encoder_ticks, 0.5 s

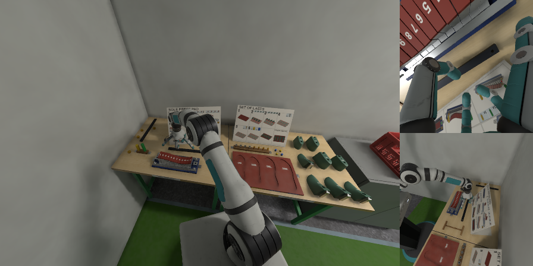R joints -14 57 66 0 57 35, 719 167 870, 0 0 -100, 94 -35 0, 43, tips 0 -29 132, 113 -36 129, 17 24 133, -17 24 133, -113 -37 129. Torso joints 683. Base. Camera 24 169 1634, 70 -16 -69, -23 -97 0
1886,2698,2794,2046,2701,2442,43,0,-29,132,113,-36,129,17,24,133,-17,24,133,-113,-37,129,683,0,0,2048

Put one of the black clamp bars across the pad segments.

1910,2695,2850,2047,2647,2416,43,0,-29,133,112,-36,130,17,23,133,-17,24,133,-113,-37,129,683,0,0,2048
